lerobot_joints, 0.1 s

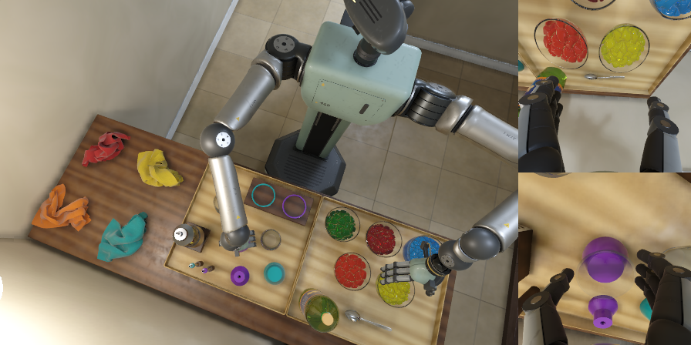R joints 96 17 -125 63 -62 20 20, 653 -184 63, 0 1 -100, -48 87 1, 94, tips 0 -57 145, 23 55 147, 0 55 147, -23 55 147. L joints 128 67 -124 110 -67 -3 41, 582 392 251, 42 0 -91, 0 100 0, 126, tips 0 76 145, 23 -74 147, 0 -74 147, -23 -74 147. Torso joints 808. Base. Camera 652 -85 1232, -25 -10 -96, -36 93 -1
{"right_j1.pos": 96.4, "right_j2.pos": 16.7, "right_j3.pos": -125.0, "right_j4.pos": 62.9, "right_j5.pos": -61.8, "right_j6.pos": 20.2, "right_j7.pos": 20.5, "right_grip.pos": 75, "right_thumb_x.pos": 0.0, "right_thumb_y.pos": -56.7, "right_thumb_z.pos": 144.9, "right_index_x.pos": 23.0, "right_index_y.pos": 55.1, "right_index_z.pos": 146.8, "right_middle_x.pos": 0.0, "right_middle_y.pos": 55.1, "right_middle_z.pos": 146.8, "right_ring_x.pos": -23.0, "right_ring_y.pos": 55.1, "right_ring_z.pos": 146.8, "left_j1.pos": 127.6, "left_j2.pos": 66.6, "left_j3.pos": -124.3, "left_j4.pos": 109.9, "left_j5.pos": -66.8, "left_j6.pos": -3.0, "left_j7.pos": 41.4, "left_grip.pos": 100, "left_thumb_x.pos": 0.0, "left_thumb_y.pos": 75.7, "left_thumb_z.pos": 144.9, "left_index_x.pos": 23.0, "left_index_y.pos": -74.1, "left_index_z.pos": 146.5, "left_middle_x.pos": 0.0, "left_middle_y.pos": -74.1, "left_middle_z.pos": 146.5, "left_ring_x.pos": -23.0, "left_ring_y.pos": -74.1, "left_ring_z.pos": 146.5, "t1.pos": 808.2, "forward.pos": 0.0, "left.pos": 0.0, "turn_left.pos": 0.0}

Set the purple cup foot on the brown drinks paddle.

{"right_j1.pos": 96.4, "right_j2.pos": 16.8, "right_j3.pos": -124.9, "right_j4.pos": 63.1, "right_j5.pos": -61.8, "right_j6.pos": 20.1, "right_j7.pos": 20.5, "right_grip.pos": 71, "right_thumb_x.pos": 0.0, "right_thumb_y.pos": -52.7, "right_thumb_z.pos": 144.9, "right_index_x.pos": 23.0, "right_index_y.pos": 52.6, "right_index_z.pos": 146.8, "right_middle_x.pos": 0.0, "right_middle_y.pos": 52.6, "right_middle_z.pos": 146.8, "right_ring_x.pos": -23.0, "right_ring_y.pos": 52.6, "right_ring_z.pos": 146.8, "left_j1.pos": 127.6, "left_j2.pos": 66.6, "left_j3.pos": -124.3, "left_j4.pos": 109.9, "left_j5.pos": -66.8, "left_j6.pos": -3.0, "left_j7.pos": 41.5, "left_grip.pos": 100, "left_thumb_x.pos": 0.0, "left_thumb_y.pos": 75.8, "left_thumb_z.pos": 144.9, "left_index_x.pos": 23.0, "left_index_y.pos": -74.1, "left_index_z.pos": 146.5, "left_middle_x.pos": 0.0, "left_middle_y.pos": -74.1, "left_middle_z.pos": 146.5, "left_ring_x.pos": -23.0, "left_ring_y.pos": -74.1, "left_ring_z.pos": 146.5, "t1.pos": 808.1, "forward.pos": 0.2, "left.pos": 0.0, "turn_left.pos": 0.0}
